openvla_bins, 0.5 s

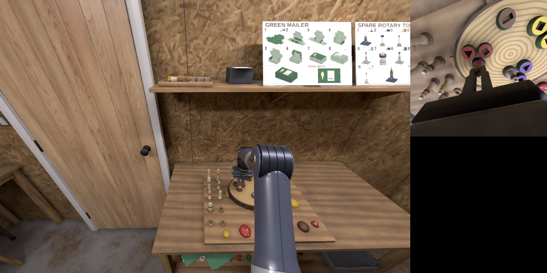R 213 285 827, 0 88 48, 100 -1 2, 13. Base. Camera 760, 0 -87 -49

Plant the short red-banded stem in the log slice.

128 135 131 128 128 128 0 128 128 128
